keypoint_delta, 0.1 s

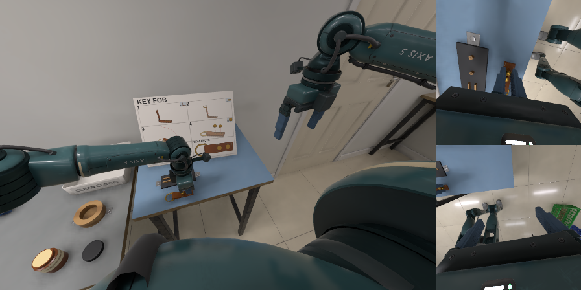R 215 237 325, 0 100 0, 92 0 39, 110. L -112 493 293, 0 100 0, 27 0 -96, 12. Base. Camera 525, 0 68 74, 100 0 0

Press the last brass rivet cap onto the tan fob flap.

L500508500497500511503500488 B500500500
